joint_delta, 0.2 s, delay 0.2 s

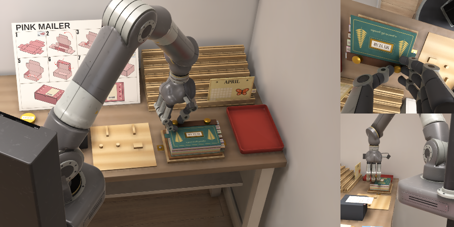R joints 31 30 19 111 -27 48 -151, 548 -135 84, 0 0 -100, -70 71 0, 17, tips 0 -20 175, 30 13 177, 0 20 179, -30 13 177. Torso joints 687. Base. Camera -728 -589 1363, 69 26 -68, 40 -91 6

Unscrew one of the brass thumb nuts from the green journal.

R464495458500533495668507t500496500i500504500m500505500r500504500
